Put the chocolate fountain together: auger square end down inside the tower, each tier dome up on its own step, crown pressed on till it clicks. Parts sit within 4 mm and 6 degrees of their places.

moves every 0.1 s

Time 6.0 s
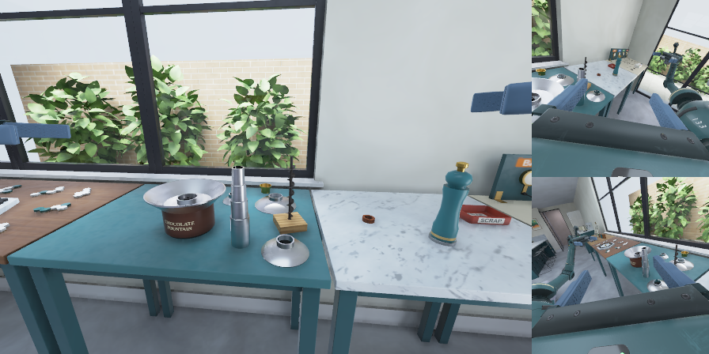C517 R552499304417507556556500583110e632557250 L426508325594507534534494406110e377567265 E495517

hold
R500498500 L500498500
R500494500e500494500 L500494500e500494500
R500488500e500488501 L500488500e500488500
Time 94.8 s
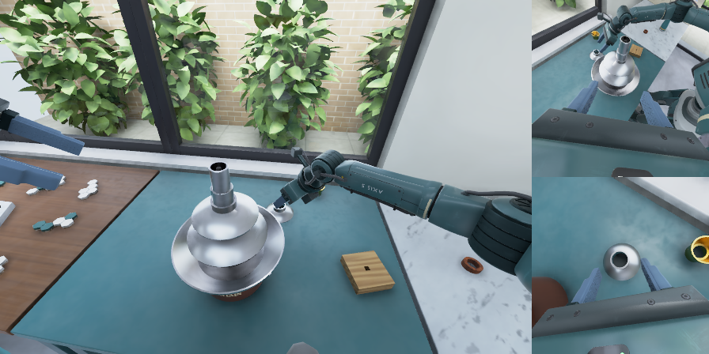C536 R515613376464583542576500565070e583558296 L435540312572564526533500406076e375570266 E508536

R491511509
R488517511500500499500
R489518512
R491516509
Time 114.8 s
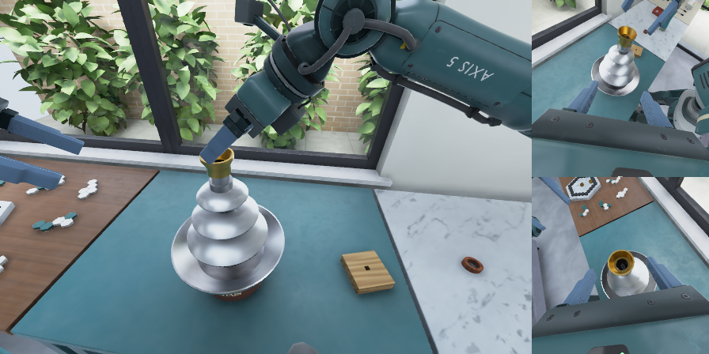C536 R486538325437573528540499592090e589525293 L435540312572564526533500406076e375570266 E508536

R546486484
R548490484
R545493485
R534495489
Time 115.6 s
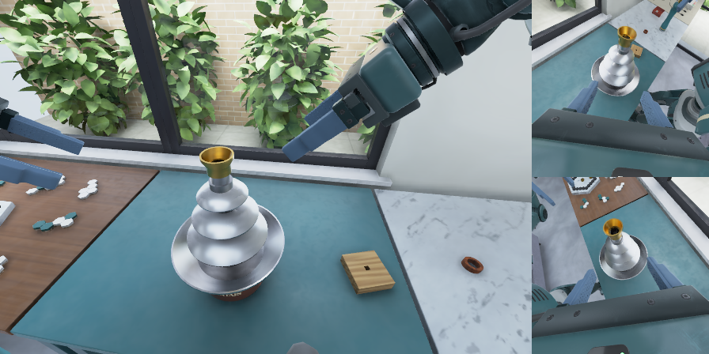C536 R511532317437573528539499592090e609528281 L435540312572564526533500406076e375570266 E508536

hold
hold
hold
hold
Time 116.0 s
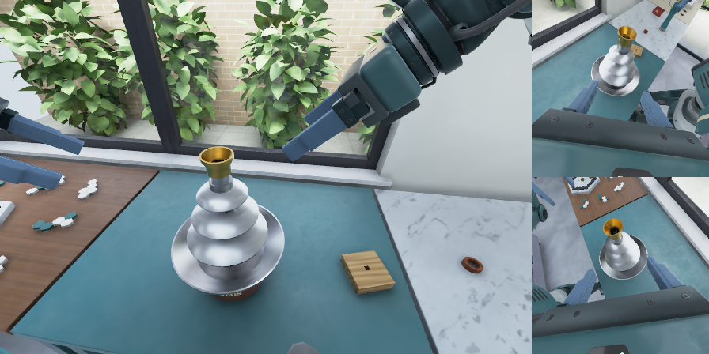C536 R511532317438573528539499592090e609528281 L435540312572564526533500406076e375570266 E508536

hold
hold
hold
hold
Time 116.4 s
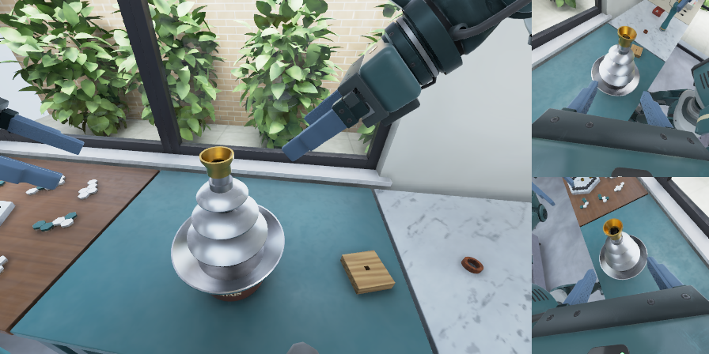C536 R511532317438573528539499592090e609528281 L435540312572564526533500406076e375570266 E508536

done
